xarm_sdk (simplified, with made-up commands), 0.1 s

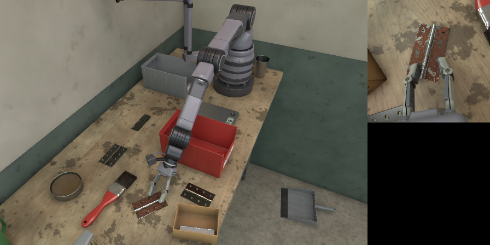R 508 -520 20, 37 -51 -77, -81 -58 -1, 32. Camera 1002 -596 763, -71 24 -66, 32 95 0
arm.set_servo_cartesian([507.9, -520.4, 19.5, -179.6, -39.3, -54.8])
arm.set_gripper_position(293)

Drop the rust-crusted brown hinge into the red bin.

arm.set_servo_cartesian([487.5, -520.5, 19.5, -179.6, -35.2, -56.2])
arm.set_gripper_position(291)
